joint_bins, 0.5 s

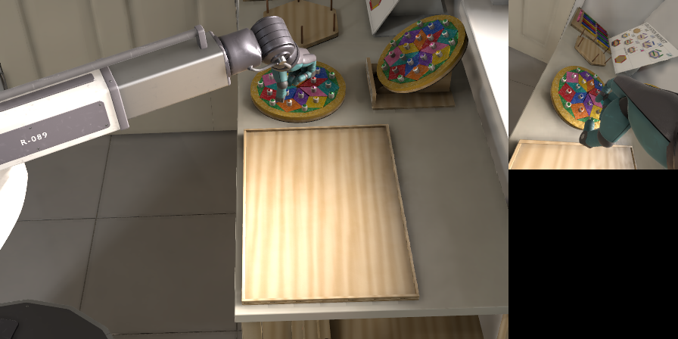R joints -35 94 176 28 -68 -52, 588 492 75, 1 1 -100, 14 99 1, 20, tips 16 21 105, 17 76 105, 6 36 86, -9 32 78, -18 32 70. Torso joints 511. Camera 874 -870 1154, -19 70 -68, 97 22 -4

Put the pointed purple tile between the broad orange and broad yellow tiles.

140 137 89 131 114 122 55 128 128 128 128 128 128 128 128 128 128 128 128 128 128 128 128
